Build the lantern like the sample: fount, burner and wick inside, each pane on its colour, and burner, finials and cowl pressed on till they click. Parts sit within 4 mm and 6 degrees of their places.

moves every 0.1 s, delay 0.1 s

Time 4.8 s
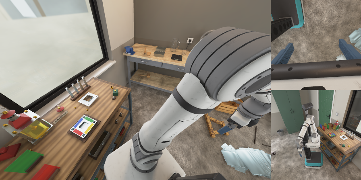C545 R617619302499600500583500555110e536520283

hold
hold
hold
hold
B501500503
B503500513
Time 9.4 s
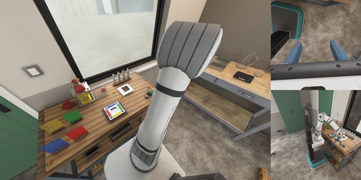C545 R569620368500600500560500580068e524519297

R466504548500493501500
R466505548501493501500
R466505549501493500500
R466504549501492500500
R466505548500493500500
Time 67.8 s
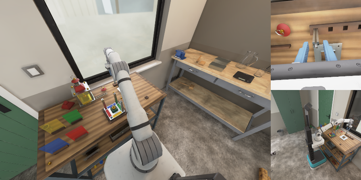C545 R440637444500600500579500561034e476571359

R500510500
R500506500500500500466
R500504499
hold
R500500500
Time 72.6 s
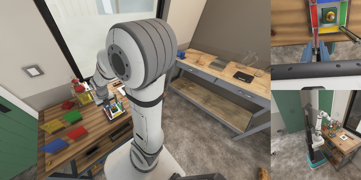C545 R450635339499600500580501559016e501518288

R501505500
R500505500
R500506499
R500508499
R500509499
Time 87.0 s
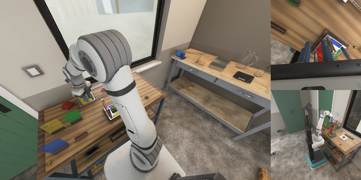C545 R414625349501600500517500598026e481524300

R458508479500469501500
R460508474500469501500
R463509472500470501500
R467510472501472500500
R473512477500477500500
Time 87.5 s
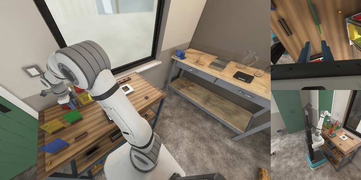C545 R392630336500600500460500592026e467529300

R481513483500483501500
R489513490500490501500
R495510495500495500500
R498506498
hold
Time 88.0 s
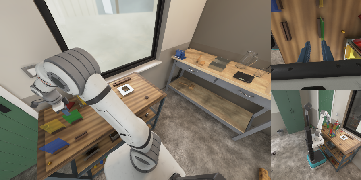C545 R384636330500600500440500580026e460533298

hold
hold
hold
R496503505
R492506509
R491512510
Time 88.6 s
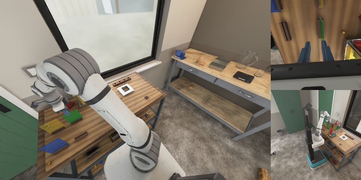C545 R384637330500600500440500580026e459534299

R493517508
R497519505
R499518502
R500513500
R500509500500500501475
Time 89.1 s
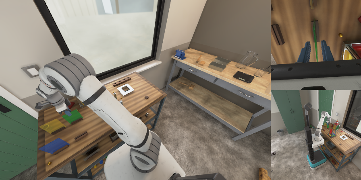C545 R381645334500600500440500580026e453539302

R500505500
hold
hold
R500500499
hold
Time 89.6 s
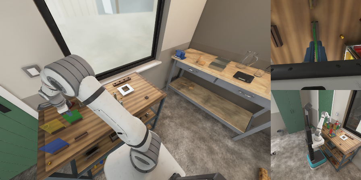C545 R381648334500600500440500580003e453539303

R500500500
hold
hold
R500492500
R500483500
R500475500500501500500
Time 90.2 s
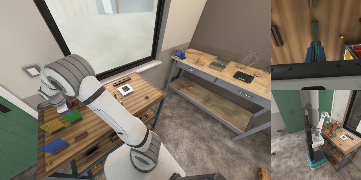C545 R381646334500600500440500580003e453539302

R502470500500504500500
R505460502500510500500
R510451504500517500500
R520447507500523500500
R529448511500526500500
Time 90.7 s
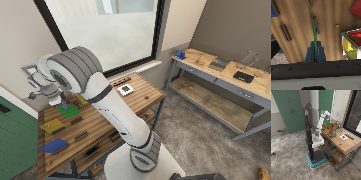C545 R384625335499600500457500590003e461533300

R540455515500527500500
R547465518500527499500
R553475520500527499500
R556483521500528500500
R558488521500528500500
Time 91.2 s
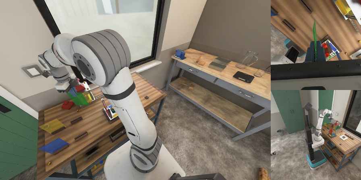C545 R408606344500600500506500600003e481523296

R559492522499527499500
R559494522499527499500
R559494523500527499500
R560494522501527499500
R558495522500527500500
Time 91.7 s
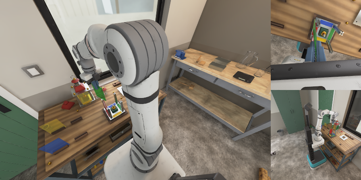C545 R439601356500600500555501584003e498518291

R552499520500523500500
R544503517500518499500
R530508512500511499500
R517512507500506499500
R507511503
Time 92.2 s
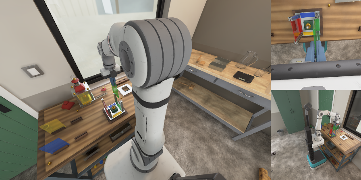C545 R462603365499600499580501561003e505517287

R502507501
R500503500
hold
hold
hold
R500504500
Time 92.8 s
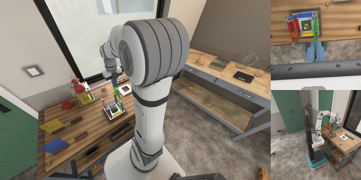C545 R463606365500600500580500560003e505517288

R500508500
R500508500
R500506499
R500505499
R500505500
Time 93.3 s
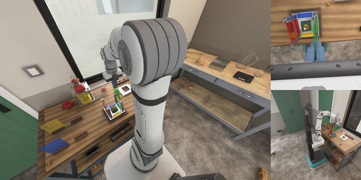C545 R463609365500600500580500560003e504517289

R500504500
R500504500
hold
hold
hold
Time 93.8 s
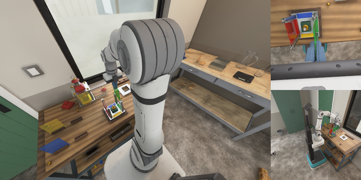C545 R463611365500600500580500560003e504518290

R500507500
R500516500
R500527500
R501534500
R501542500
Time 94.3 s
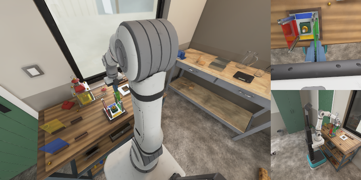C545 R463620365500600500580500560003e503518292

R500545500
R500537500
R500526499
R500517499
R500511500
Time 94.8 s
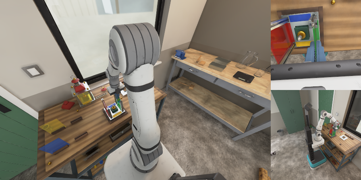C545 R463639365500600500580500560003e497521302

R500507500
R501504500
R500502499
hold
hold
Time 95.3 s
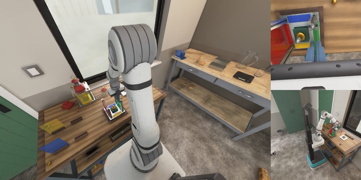C545 R463642365500600500580500560003e496522305

hold
R500500501500500500513
hold
hold
hold
R501498499
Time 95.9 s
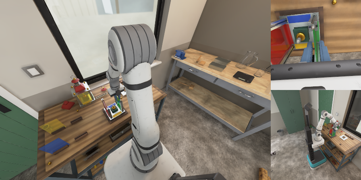C545 R463642365500600500580500560016e496522305

R501491499
R500482500500500500510
R500470500500501500500
R500459500500503500500
R500449500500507500500
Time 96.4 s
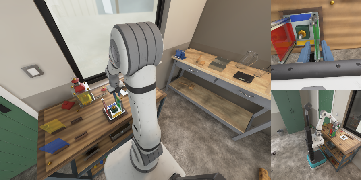C545 R463632365500600500581500559026e498520300

R499443499500510500500
R495442496500513500500
R491442493500514500500
R484445487500515500500
R477450481500515500500
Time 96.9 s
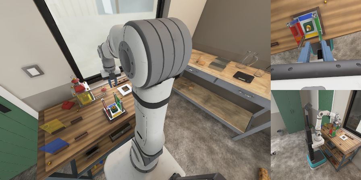C545 R460602363500600501592500540026e505517287

R469459475499515500500
R463468470499515500500
R458479466500515501500
R455487462500516501500
R453493461499516501500
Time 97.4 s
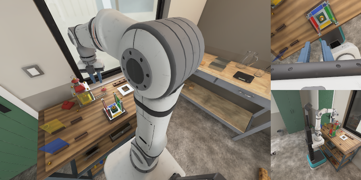C545 R442584347500600501599500513026e507517281

R453499462499515500500
R453501462499515500500
R452502461499515501500
R452501461500515501500
R452502461500515501500
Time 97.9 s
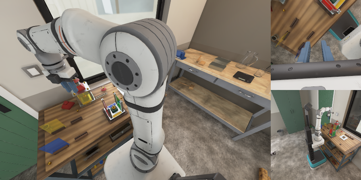C545 R417582326500600500599500484026e500517283

R453503461499515501500
R453505461499515501500
R453510462500515500500
R455516463500515500500
R458526466499515501500
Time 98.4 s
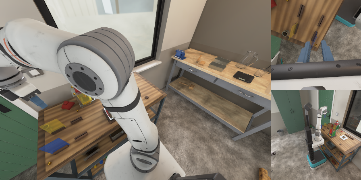C545 R392585305501600501590500457026e484520284

R463536470499515501500
R470546476500515501500
R477553481500515501500
R486557488499515501500
R492559494499515501500
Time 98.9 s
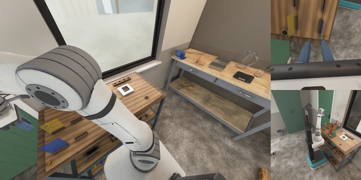C545 R376607292500600501574500433026e467527282

R496556497500513500500
R499550499500509500500
R501538500500506501500
R501527501
R500516500500502500500
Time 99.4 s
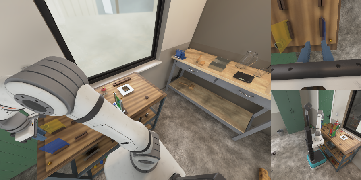C545 R375633291500600500560500420026e458532282

R500510500
hold
hold
hold
hold
R504502494
